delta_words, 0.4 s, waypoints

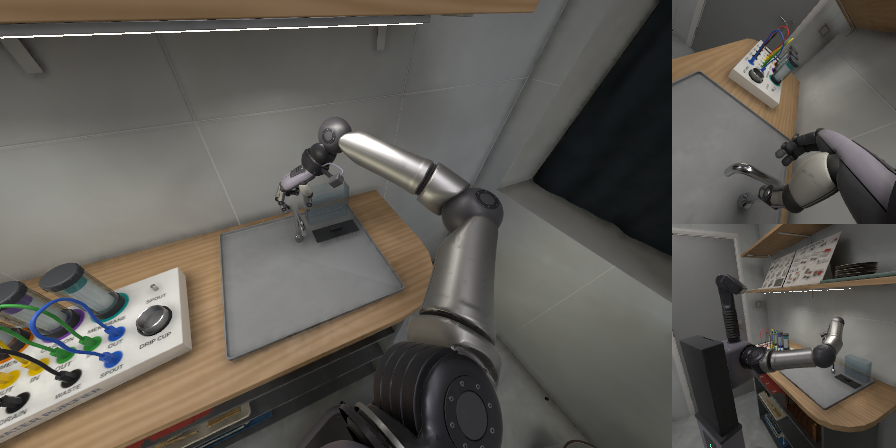R -99 369 431, -1 100 0, -100 -1 -6, 36, tips 13 15 105, 20 64 105, 5 64 105, -8 34 56. Base. Head -43 45. Camera 1411, 0 70 71, 100 0 0

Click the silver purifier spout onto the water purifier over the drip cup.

R right 2 down 29 away 2 close 11t500506500i500495500m500495500r500500500 B500500500
